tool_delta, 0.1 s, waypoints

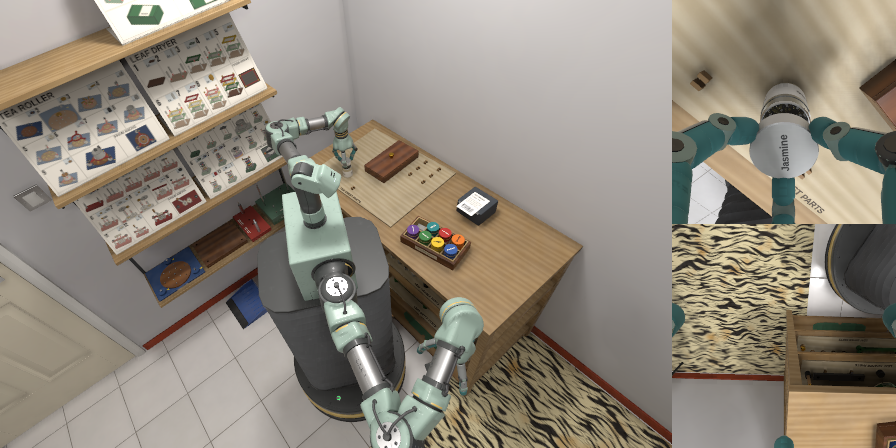R 160 1046 376, 0 100 0, -17 0 99, 142, tips 0 -82 147, 71 41 147, -71 41 147. L -126 1202 1393, -1 100 1, 88 0 47, 41, tips 0 28 146, 24 -14 145, -25 -15 146. Base. Camera 1306, -11 76 64, 99 14 0

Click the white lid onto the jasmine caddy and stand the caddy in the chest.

R500500500500500500500 L501501514500500500486t500473487i470518481m532522480 B500500500
